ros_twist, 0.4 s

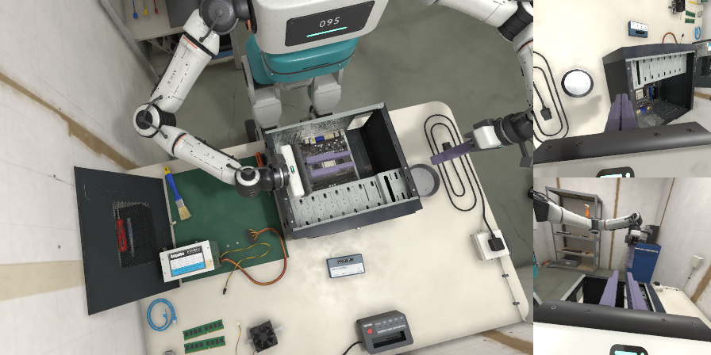R 443 -15 1043, -1 99 -14, 100 1 0, 18. L 487 254 968, 0 -47 -88, 1 -88 47, 1. Base. Camera 609 -259 1802, -22 5 -97, 24 97 -1

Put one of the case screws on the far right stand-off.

right_twist: {linear: {x: 0.000, y: 0.009, z: 0.000}, angular: {x: 0.00, y: 0.00, z: 0.00}}
right_gripper: {position: 0.018}
left_twist: {linear: {x: -0.030, y: -0.091, z: 0.036}, angular: {x: -0.70, y: -0.01, z: 0.00}}
left_gripper: {position: 0.000}
cmd_vel: {linear: {x: 0.000, y: 0.000}, angular: {z: 0.000}}
